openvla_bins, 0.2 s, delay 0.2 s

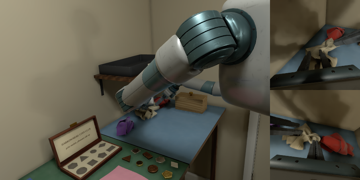R 163 100 1427, -53 63 57, 51 -29 81, 2. L 55 126 1388, 0 34 94, 100 -9 3, 37. Base. Camera 589, -8 -95 -30

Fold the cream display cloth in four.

128 128 128 128 128 128 0 128 128 128 128 128 128 64 128 128 128
